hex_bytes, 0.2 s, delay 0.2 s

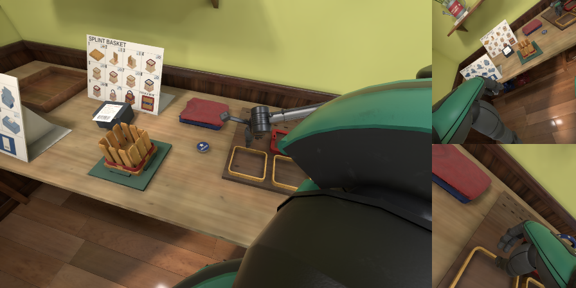R 147 497 476, 1 100 0, 27 0 96, 13, tips 15 33 124, 24 61 125, 6 61 125, -10 40 66, -22 39 59. L -562 80 -156, -1 100 -1, -9 -1 -100, 96, tips 15 12 123, 21 -106 124, 4 -106 125, -13 -107 122, -28 -104 102. Base. Head -44 45. Camera 567, 3 73 68, 100 -4 0

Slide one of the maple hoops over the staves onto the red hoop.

8057EA8B980380F7E4DCC800800800800800800800800800800800800800800800800800800800800800000800800800800800800800800800800800800800800800800800800800800
